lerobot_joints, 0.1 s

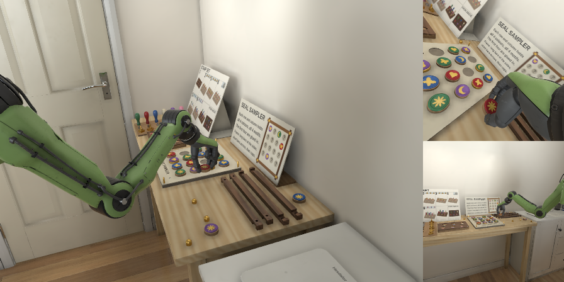R joints 28 8 91 -84 11, 620 -225 67, 0 0 -100, 98 -22 0, 33, tips 15 21 124, 24 68 125, 6 68 125, -10 42 56. Torso joints 688. Base. Camera -131 -828 561, 74 56 -39, 58 -81 -7
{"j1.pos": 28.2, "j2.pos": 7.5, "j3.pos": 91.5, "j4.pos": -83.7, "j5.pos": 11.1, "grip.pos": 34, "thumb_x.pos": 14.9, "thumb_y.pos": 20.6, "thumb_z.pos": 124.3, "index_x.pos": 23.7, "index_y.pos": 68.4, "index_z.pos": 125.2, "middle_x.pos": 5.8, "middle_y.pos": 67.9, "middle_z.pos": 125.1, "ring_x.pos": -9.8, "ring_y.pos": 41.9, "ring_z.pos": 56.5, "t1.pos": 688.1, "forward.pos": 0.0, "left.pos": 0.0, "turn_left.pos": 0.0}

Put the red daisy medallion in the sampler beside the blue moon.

{"j1.pos": 35.0, "j2.pos": 9.0, "j3.pos": 78.6, "j4.pos": -77.9, "j5.pos": 12.2, "grip.pos": 19, "thumb_x.pos": 16.2, "thumb_y.pos": 35.3, "thumb_z.pos": 121.5, "index_x.pos": 22.8, "index_y.pos": 61.3, "index_z.pos": 123.7, "middle_x.pos": 5.6, "middle_y.pos": 61.0, "middle_z.pos": 122.7, "ring_x.pos": -9.7, "ring_y.pos": 41.9, "ring_z.pos": 56.4, "t1.pos": 688.1, "forward.pos": 0.0, "left.pos": 0.0, "turn_left.pos": 0.0}
